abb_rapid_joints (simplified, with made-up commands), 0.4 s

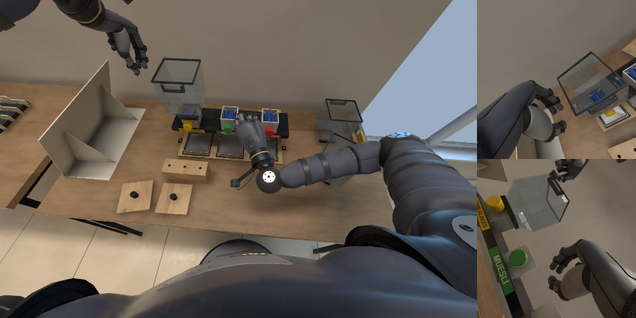R joints 56 40 -103 122 -49 -84 73, 521 -101 959, 88 -20 -43, 47 47 75, 10, tips 16 37 122, 23 62 124, 6 62 124, -10 40 65, -21 39 59. L joints 105 42 -89 92 81 -75 38, 609 178 1135, -7 4 -100, -97 23 8, 18, tips 15 -30 124, 23 -63 125, 6 -64 125, -10 -40 66, -21 -39 60. Torso joints 709. Base. Camera 118 -11 1405, 52 -8 -85, -16 -99 0
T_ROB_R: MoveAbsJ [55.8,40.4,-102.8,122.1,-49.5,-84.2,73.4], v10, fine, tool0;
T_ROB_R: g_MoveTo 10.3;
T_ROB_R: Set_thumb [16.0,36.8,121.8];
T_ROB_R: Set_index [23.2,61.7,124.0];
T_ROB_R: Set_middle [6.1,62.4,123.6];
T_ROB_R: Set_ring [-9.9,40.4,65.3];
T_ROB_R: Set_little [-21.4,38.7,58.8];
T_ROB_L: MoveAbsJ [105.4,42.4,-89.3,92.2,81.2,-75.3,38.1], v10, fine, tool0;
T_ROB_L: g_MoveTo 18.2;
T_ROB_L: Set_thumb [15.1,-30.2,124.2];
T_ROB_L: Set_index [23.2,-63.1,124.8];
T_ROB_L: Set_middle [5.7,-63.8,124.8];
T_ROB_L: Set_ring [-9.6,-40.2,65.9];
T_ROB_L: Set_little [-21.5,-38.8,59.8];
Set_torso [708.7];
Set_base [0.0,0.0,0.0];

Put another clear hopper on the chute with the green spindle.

T_ROB_R: MoveAbsJ [66.7,53.0,-98.6,131.1,-21.2,-70.7,67.3], v150, fine, tool0;
T_ROB_R: g_MoveTo 21.7;
T_ROB_R: Set_thumb [15.5,28.0,124.4];
T_ROB_R: Set_index [23.3,65.3,125.8];
T_ROB_R: Set_middle [6.0,65.9,125.8];
T_ROB_R: Set_ring [-9.9,40.4,66.5];
T_ROB_R: Set_little [-21.4,39.0,60.2];
T_ROB_L: MoveAbsJ [103.7,61.2,-87.8,111.0,77.4,-71.6,39.9], v300, fine, tool0;
T_ROB_L: Set_thumb [15.0,-30.3,124.2];
T_ROB_L: Set_index [23.1,-63.1,124.8];
T_ROB_L: Set_middle [5.9,-64.6,124.7];
T_ROB_L: Set_ring [-9.7,-40.2,65.5];
T_ROB_L: Set_little [-21.0,-39.0,59.1];
Set_base [-0.1,0.0,0.0];
